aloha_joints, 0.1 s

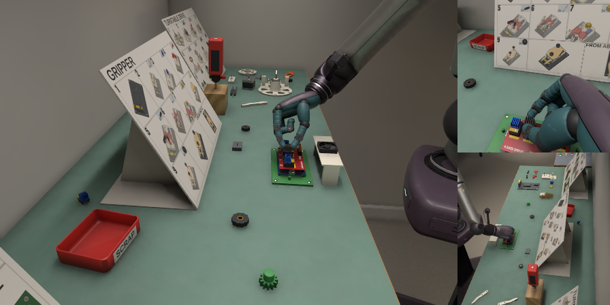R joints -13 15 -30 129 -97 -59 98, 414 103 915, -17 62 -77, 95 31 4, 2, tips 15 34 124, 16 57 125, 6 45 65, -10 41 58, -21 41 52. Torso joints 580. Base. Camera 237 800 1259, 37 -80 -46, -91 -43 1
[-0.234, 0.261, -0.527, 2.257, -1.696, -1.022, 1.718, 0.03, 0.015, 0.034, 0.124, 0.016, 0.057, 0.125, 0.006, 0.045, 0.065, -0.010, 0.041, 0.058, -0.021, 0.041, 0.052, 0.580, 0.000, 0.000, 0.000]

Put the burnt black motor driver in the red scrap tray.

[-0.254, 0.170, -0.538, 2.233, -1.793, -1.008, 1.847, 0.00, 0.015, 0.040, 0.122, 0.017, 0.051, 0.123, 0.006, 0.045, 0.064, -0.011, 0.043, 0.057, -0.021, 0.041, 0.052, 0.580, 0.000, 0.000, 0.000]
